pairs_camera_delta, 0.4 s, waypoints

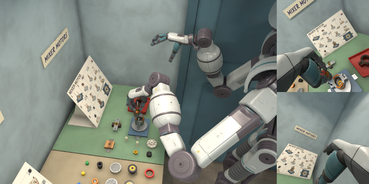R 141 -240 1454, -58 56 59, -73 -67 -9, 119, tips 21 -14 152, 30 130 154, 6 130 154. L -11 90 1419, -2 78 63, 99 11 -11, 11, tips 21 -36 153, 34 -68 155, 9 -66 154. Base. Camera 1156, 1 -77 -63

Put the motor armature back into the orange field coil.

R: position x=+0 y=+0 z=+0 rotation rx=+0.0 ry=-0.1 rz=+0.0 thumb thumb_x=+0 thumb_y=+0 thumb_z=+0 index index_x=+0 index_y=+0 index_z=+0 middle middle_x=+0 middle_y=+0 middle_z=+0 | L: position x=+22 y=+9 z=+32 rotation rx=-0.1 ry=+0.2 rz=-0.2 grip=-11 thumb thumb_x=+1 thumb_y=-12 thumb_z=-3 index index_x=-2 index_y=+8 index_z=-3 middle middle_x=-1 middle_y=+6 middle_z=-3 | base forward=+0 left=+0 turn_left=+0.0
